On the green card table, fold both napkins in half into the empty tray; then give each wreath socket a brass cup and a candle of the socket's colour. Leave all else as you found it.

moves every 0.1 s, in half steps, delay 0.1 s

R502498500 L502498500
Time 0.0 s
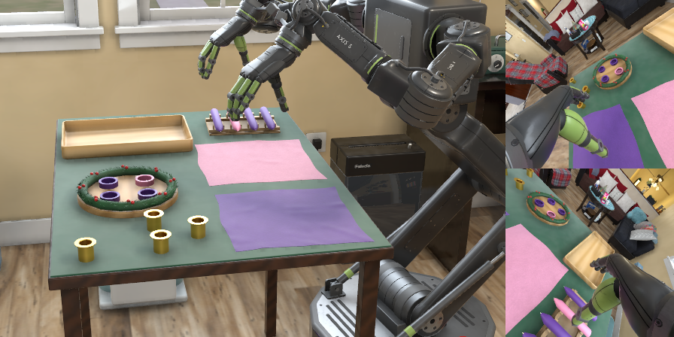C522 R482638749501600501408501462096t515488623i521606624m504606625r487607622l472604602e507618829 L501631650501600500592499539096t515512623i521394624m504394625r487393622l472396602e579614617

Lm500502500
Li498500500m500519499r500511501l500502501
Li496500500m500544485r500542494l502524507
Li495500500m501554462r502563467l506554496
Lm502539457r503549448l507560468
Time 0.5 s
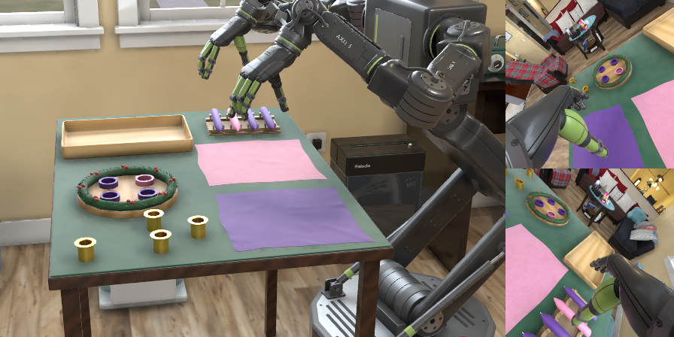C522 R482638749501600501408501462096t515488623i521606624m504606625r487607622l472604602e507618829 L501631650501600500592499540085t515512623i518395624m504430616r487425619l473413608e579614617

Li498500500m502516471r502521458l504536455
Ll501510466
Lm500501494l500500487
Lm500500495r500500498
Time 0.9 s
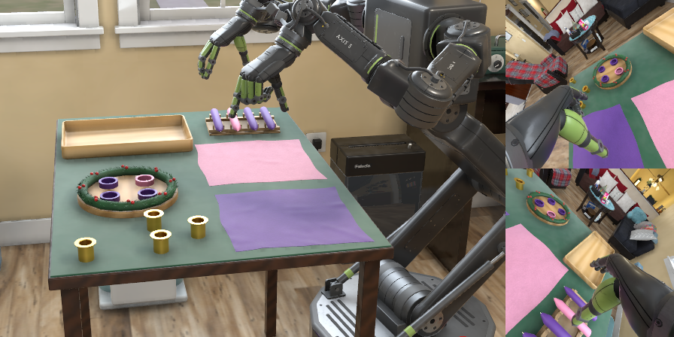C522 R482638749501600501408501462096t515488623i521606624m504606625r487607622l472604602e507618829 L501631651501600500592499539072t515512623i515395624m506457579r490461570l478462564e579614617

Rm500498500 Lr500500498l501500498
Ri498500500m500481499r500489501l500498501 Lr500500498
Ri496500500m500456485r500458494l502476507 Lr500500498
Ri495500500m502446462r502437467l506446496 Ll500499499
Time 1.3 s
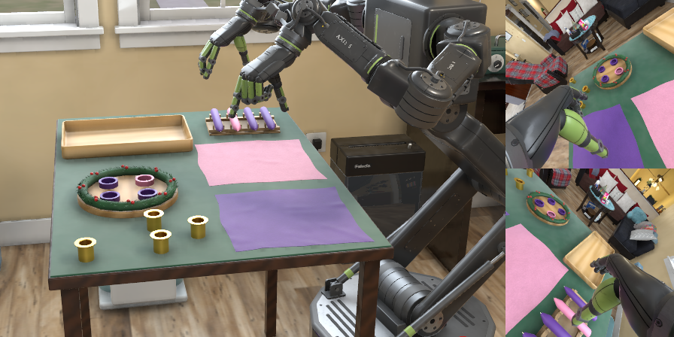C522 R482638749501600501408501462096t515488623i520606624m504592625r487598623l472602604e507618829 L501631651501600500592499539072t515512623i515394624m506456574r490461568l479462561e579614617

Rm502461457r503451448l507440468 Lr500499499
Ri498500500m502484471l505464455 Lr500499499l500499499
Rl501490466
Rm500499494l500501485
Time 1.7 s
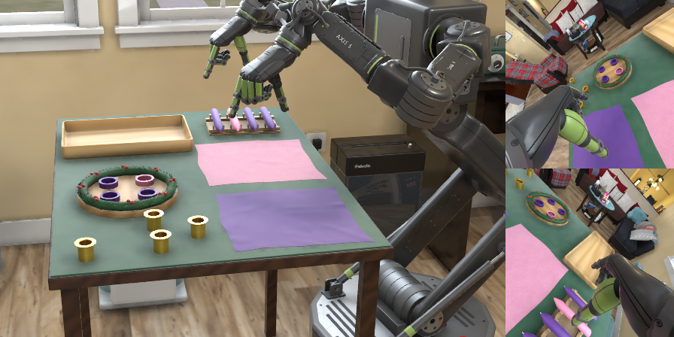C522 R482638749501600501408501462071t515488623i516605624m506544580r490539572l479538569e507618829 L501631651501600500592499539072t515512623i515394624m506456574r490460567l479461560e579614617

Rt500501500i500499500m500500495r500501495 Lt500499500i500501500
R501500496500496500500t500512501i500489501l500501497 L505500505500504500500t500488502i500511502
R500502490500492500500t500515501i500487501 L509504514500512500500t500486501i500513501
R499506479500482500500t500514501i500485501 L514510528500524500500t500486501i500515501
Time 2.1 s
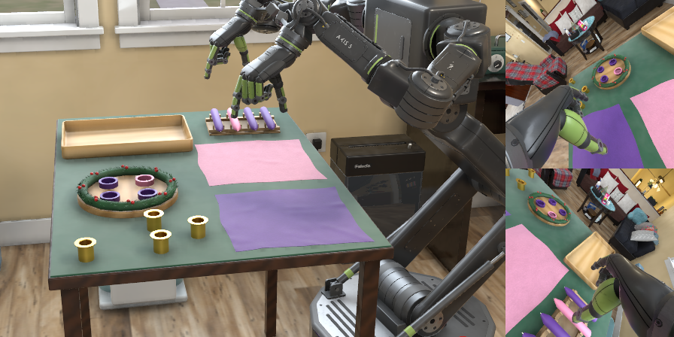C522 R481638749501600501408501461065t515492624i515601625m506544575r490540567l478539560e507618829 L501631651501600500592499538066t515508624i515399625m506456574r490460566l479461560e579614617

R495510466500472502500t500505500i500497500 L521514542500536500500t500489500i500511500
R494514454500464502500t500513500i500486500m500500499r500500499l501500499 L526520555500546502500t500495500i500505500
R494518447500458500500t500505500i500495500m501500500r499500500l501500500 L532526567502556500500
R493520443500454500500t501517499i501484499m500500499r500500499l500500499 L534528574502562500500t500488499i500511499m500500498r500500498l500500498
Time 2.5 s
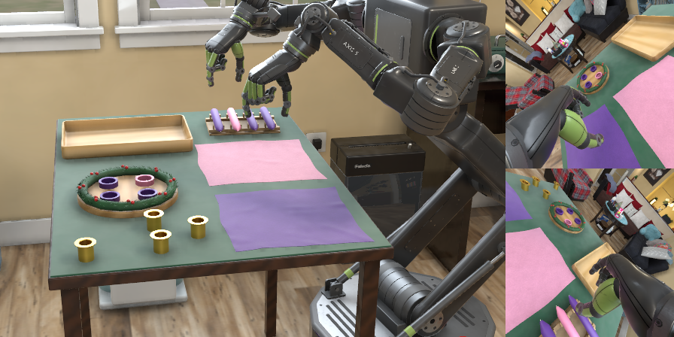C522 R480641741500600501420501440039t515509625i515583625m506544574r490540566l479539559e506620826 L506635662500600500600500508042t515493625i515414625m506456574r490460566l479461560e581617616

R491520442498454500500t500499500i500503500m500500501r500500501l500500501 L534526574500562500500t499500500i500501500m499500500r500500499l501500500
R491518442498454502500 L534528574500562500500t501487499i501512499m500500499r500500499l500500499
R493518443498454502500i499507500 L534528574502562500500t500504500i500495500m500500501r500500501l500500501
R493520443500454500500 L533528573502562500500
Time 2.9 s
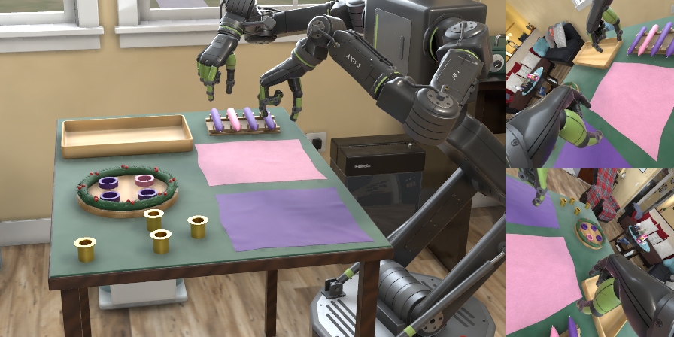C522 R477646728500600501445501416037t515511625i515583625m506544575r490540566l479539560e503623819 L513642678501600499592499462029t515484624i516423625m506456573r490460565l479461559e583622617

R493520443500452500500 L533528573502562500500
R492518445498452502500 L534528574500562500500
R492518445498454502500 L534528574500562500500
R492520445500454502500 L533528573500560500500
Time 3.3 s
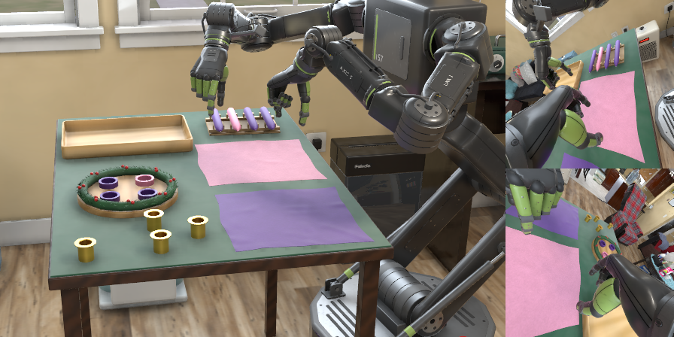C522 R475651715501600500478500402039t515510625i515584625m506544575r490540567l479539560e500626808 L520649694500600500565500424039t515490624i515416625m506456574r490460566l478461560e579627620

R492520445500454502500 L533528571502558500500
R493528451500460502500 L529534562502552500500
R494538462500468502500 L524542549500542500500
R498544475500480500500 L517548533500528500500
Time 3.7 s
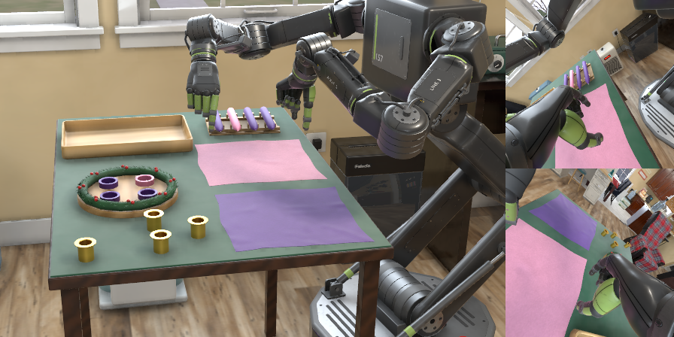C522 R473657704500600500510500401039t515510625i515584625m506544575r490540567l479539560e498628793 L527656708500600500528500404040t515490624i515416625m506456574r490460566l478461560e572633627

R501546488498490500500 L510550519500516500500e502522509
R501540496498496502500 L506542510
R500528498500498502500 L503528503
R502512500 L500514500
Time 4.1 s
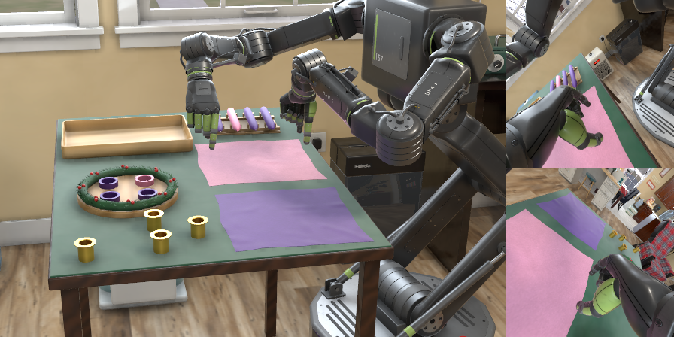C522 R472666701500600500518500402039t515510625i515584625m506544575r490540567l479539560e499632789 L528666712500600500518500402040t515491624i515416625m506456574r490460566l478461560e571638630

R502504500
L502500500
hold
hold
hold
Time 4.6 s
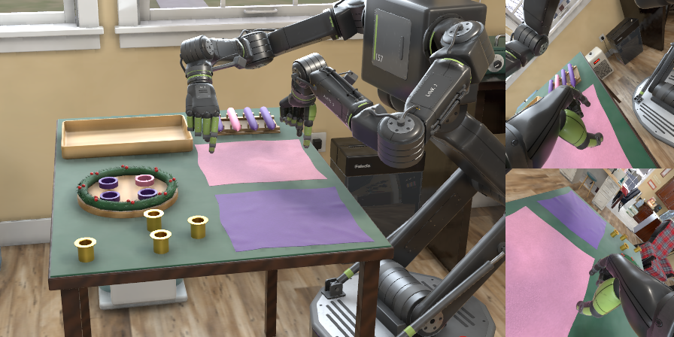C522 R472668701500600500518500402039t515510625i515584625m506544575r490540567l479539560e499633789 L528668711500600500518500402040t515491624i515416625m506456574r490460566l478461560e572639630

hold
hold
R504496501 L502496500
hold
L502496500
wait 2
R502500500 L502500500
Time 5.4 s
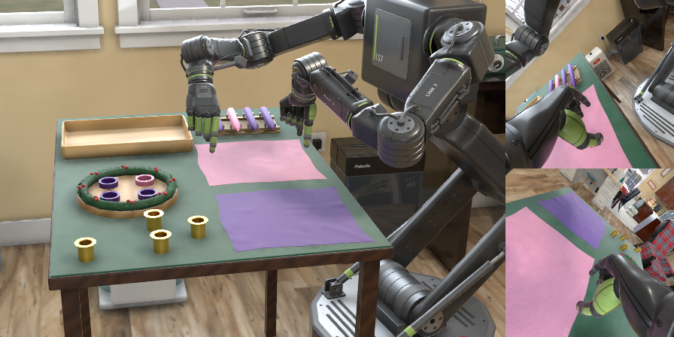C522 R473667701500600500518500402039t515510625i515584625m506544575r490540567l479539560e499633789 L528667711500600500518500402040t515491624i515416625m506456574r490460566l478461560e572638630

R502510500 L502512498
R500522500500502500500 L502524498500502500500
R500534500 L501534496
R500538500502502500500 L501538496500502502500
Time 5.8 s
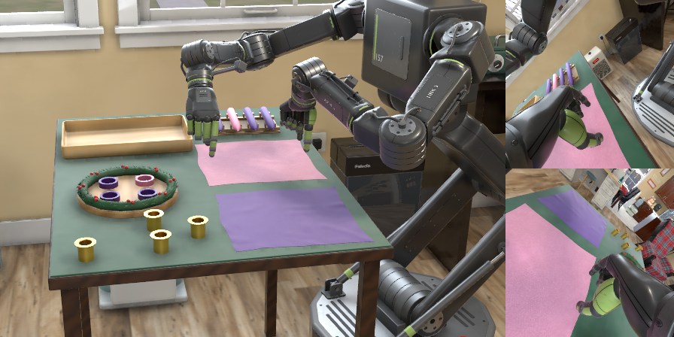C522 R472670701500600500517500402039t515510625i515584625m506544575r490540567l479539560e500634789 L529670711501600500518500402040t515491624i515416625m506456574r490460566l478461560e573640630

R500532500 L502532498
R500522500 L502524500
R502514500 L500514500
R504510501 L502508500
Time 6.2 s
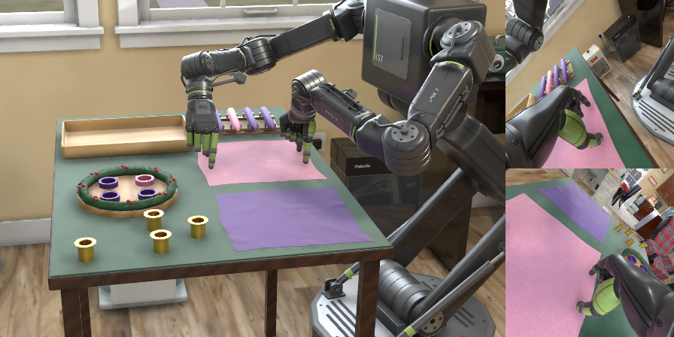C522 R472677701500600501517501401039t515510625i515584625m506544575r490540567l479539560e501637788 L528677711500600500517500401040t515491624i515416625m506456574r490460566l478461560e575643630

R502508500 L502508500
R502510502
hold
hold
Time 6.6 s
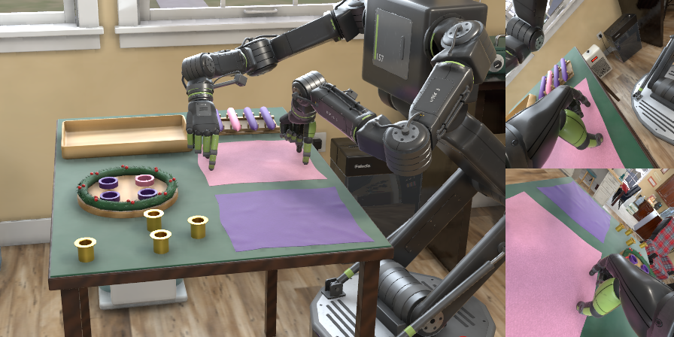C522 R472678701500600500516500401039t515509624i515584625m506544575r490540567l479539560e501638788 L528678711499600500517500401040t515491624i515416625m506456574r490460566l478461560e576643630

hold
Ri501501501 Lt500499500i499499501
hold
L502506498
hold
Ri500502500 Li500499500
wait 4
Rt500505500i500497500 Lt501494501i500503500
R502508500 Lt500495500
Ri500496500 Li500504500
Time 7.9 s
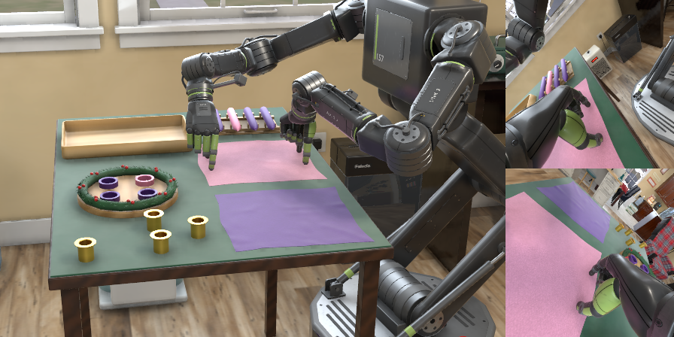C522 R472678701500600500516500401039t515509624i515584626m506544575r490540567l479539560e501638788 L529678711499600500517500401040t515491624i515416626m506456574r490460566l478461560e576643630

Ri500496500
R502510502i500496500
Li500504500
Rt501500500i500495500
Lt501495500
hold
Rt501504500i501497500m500500499r500500499 L500508500
Rt501511499i502491499m500500497r500500497l500500498 Lt501500500
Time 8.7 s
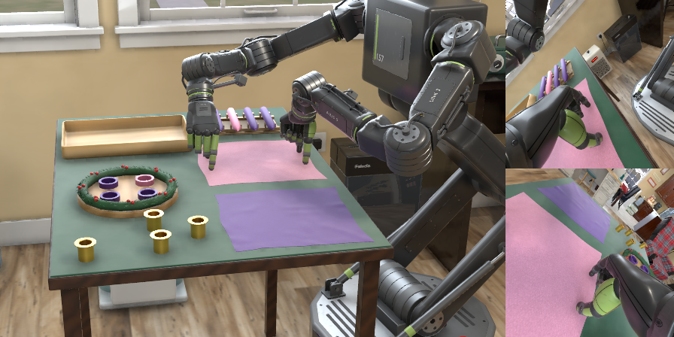C522 R472678701500600500517500401039t515509624i514582626m506544575r490540567l479539560e501638788 L529678711499600500517500401039t514490624i515417626m506456574r490460566l478461560e576643630

Rt501517499i502485498l501500497 Lt500498500i500501500
Rt501517498i502484498m500500497r500500497 L500506498t501492500i501507500m500500499r500500499l500500499
Rt501517498i501487498m500500497r500500497l501501497 Lt501485499i501513499m500500497r500500497l501500497
R502508498t501518498i500492499m500500497r500500497 Lt501483498i501515498
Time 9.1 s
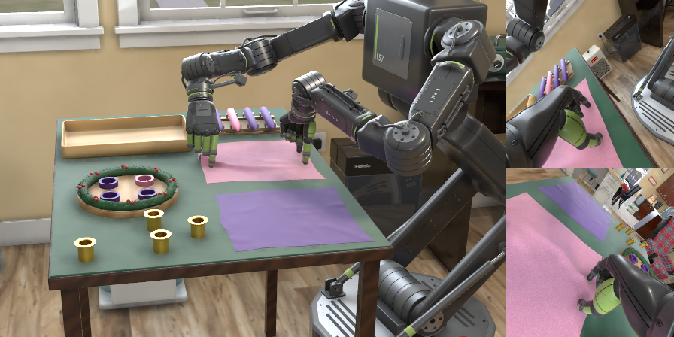C522 R472678701500600501516501401027t515514624i516569624m506544571r490540564l479539557e501638788 L528678711499600500517500401039t515490624i515417626m506456574r490460566l478461559e576643630

Rt501518498i500494499m500500497r500500497l500500498 Lt501484498i501516498m500500497r500500497l501499497
Rt501517498i500495499m500500497r500500497l500500498 L502508498t501486498i501514498m500500497r500500497
Rt501516497i501495499m500500497l500500498 Lt500490499i501513498m500500497r500500497l500500498
Rt501515497i501495499m500500497r500501497l500501498 Lt500492499i501513498m500500497r500500497l500500498
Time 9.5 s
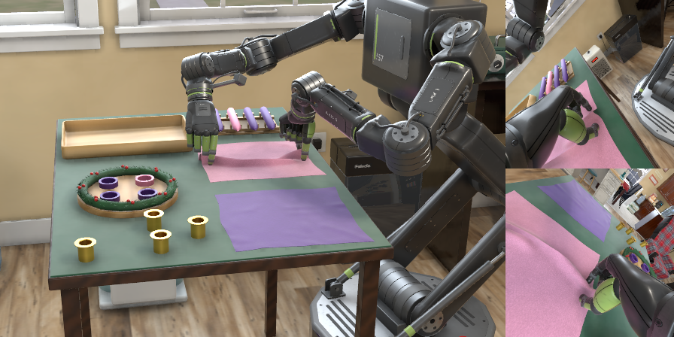C522 R472679702499600501516502401014t515523624i517561623m506544567r490540560l479540554e501637788 L528678711499600500517501401015t516472622i515428624m506456570r490460562l479460556e576644630

Rt501513498i500495500m500500497l500501498 Lt501494499i502513498m500500497r500500497l500500498
Ri500496500m500501498 Lt501495499i502512498m500500497r500499497l500499498
Rt501510498i500496499r500501499l500501499 L503508495t500495499i501511498m500500497l500499498
Rt500511498i500495499m500501499l500501499 Li501510498m500499498r500499498l500499498
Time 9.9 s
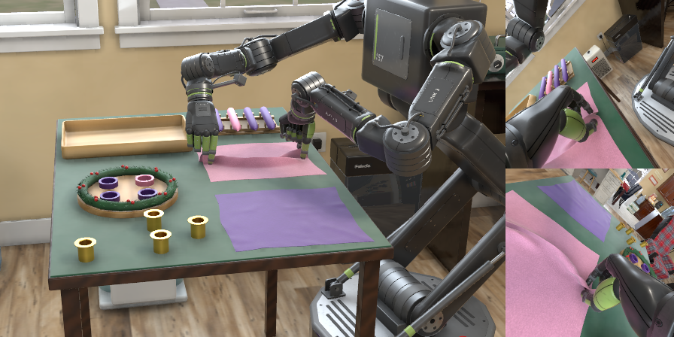C522 R472679702500600501516501401003t516531623i517555622m506544563r490541557l478541552e501637788 L528678711499600501517501401001t516463621i516438624m506456565r490460558l478459553e576644630

Rt500511497r499502499 Lt500496500i501510498m500499498r500499499
Ri500497500 Lt500497500m500499499l500499499
Rt501509497i501497499 Lt500497500i501509498r499499499
R503506497t501509498i501496499 Lt500496499i501510497r499499499
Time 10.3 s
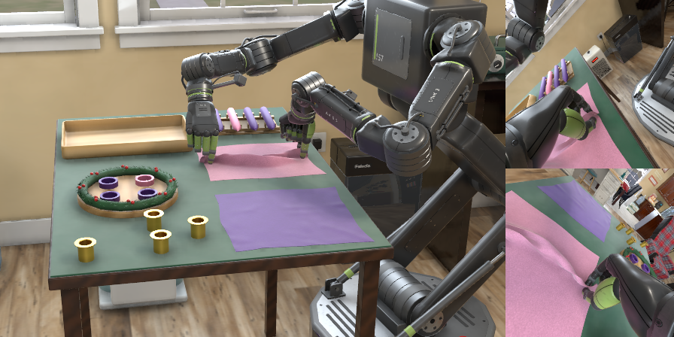C522 R472679702500600501516501401000t515536622i517552622m506545562r490543556l478542551e501638788 L528678712499600501517501401000t516459621i516441623m506455563r490459557l478458551e576644630

Lr500498499
Rt501510498 Lt500496499
Ri501494498 Li501510497r500499500
Rt501510497
R503506497 L504506493t500497499
R503504497i500494498 Li501509497
Ri500495498 L503504495
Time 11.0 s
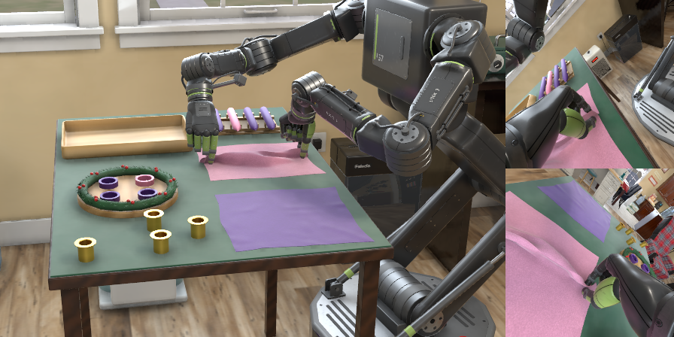C522 R472679702500600501516501401000t516537623i518552623m506545562r490543556l478542551e501637788 L528678711499600501517501401000t516458621i516442624m506455563r490457556l478458551e576644630

R503502497 L503502495
R502500498t501510497 L503500495
R502498498 L503498497t500497499i501509498
R502494498 L503494497
R504488499 L502488498
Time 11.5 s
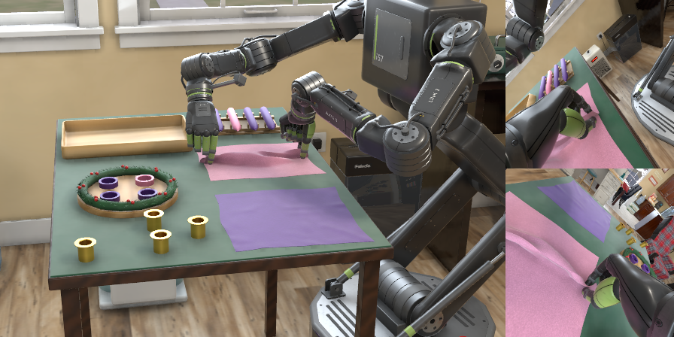C522 R472679701500600501517501401000t516537623i517552623m506545562r490543556l478542551e501637788 L528678711500600500517500401000t516458621i516443624m506455563r490457556l478458551e576643630

R504478501 L502480500t500495499i501509497
R502472502 L503474503
R502464502 L502464500t500494498
R502458500 L502458500t500493498
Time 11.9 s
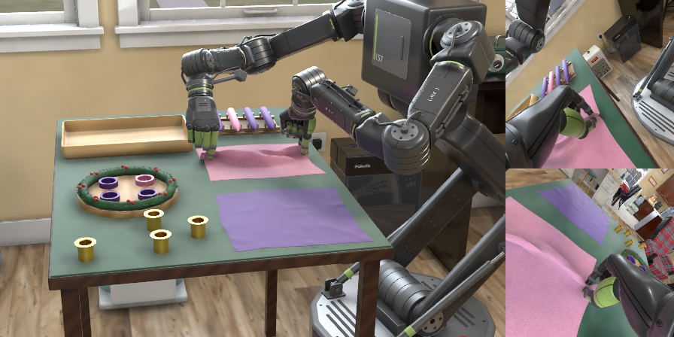C522 R472676701500600501517501401000t515537623i517552623m506545562r490543556l478542551e500636788 L528675710500600500517500401000t516459622i516444624m506455563r490457556l478458551e575642630

R500468500 L502470500
hold
hold
Li502510497
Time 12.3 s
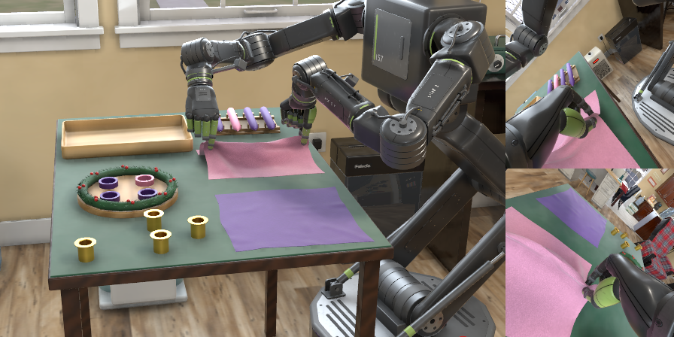C522 R472669701500600501517501401000t515537623i517552623m506545562r490543556l478542551e499634788 L528669710500600500517500401000t516459623i516444624m506455563r490457556l478458551e573639629

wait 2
Lt500492497
Li501510496
R502490500 L502490500
R502478500 L502478500
R502454500 L502456502
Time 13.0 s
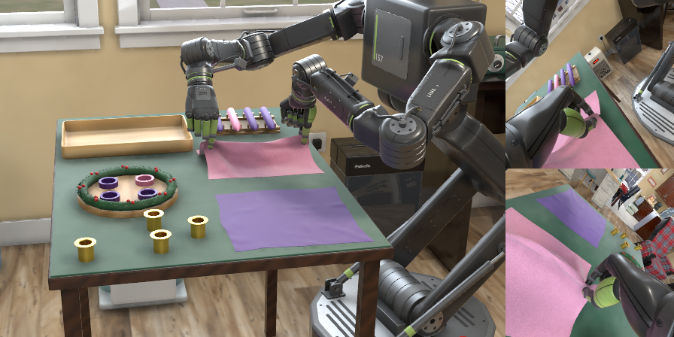C522 R472668701500600501517501401000t515537623i517552623m506545562r490543556l478542551e499633788 L528668710500600500517500401000t516460623i516445625m506455563r490457556l478458551e573639629

R502434500 L502434502
R502414500 L502416500
R504402501 L502404500
R504402501 L502404500
